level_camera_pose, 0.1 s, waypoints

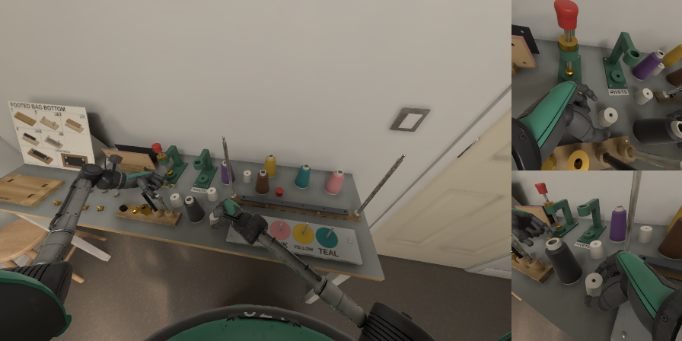R -149 566 322, -68 73 2, 1 -1 100, 32, tips 15 14 125, 15 77 126, 6 43 74, -10 40 66, -21 39 60. L -360 532 417, 70 68 -22, -4 -28 -96, 43, tips 15 -7 124, 16 -86 125, 6 -43 75, -10 -40 66, -21 -39 60. Base. Head 4 44. Camera 596, 0 71 71, 100 0 0
R463641330432573502501499600032t500500500i500500500m500500500r500500500l500500500 L410633354570568478496472404043t500500500i500500500m500500500r500500500l500500500 B500500500 E500500

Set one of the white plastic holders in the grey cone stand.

R463642331431572503503499600024t500504500i500493500l500499500 L410633354570568478496473404043m500500499l500501500 E500498
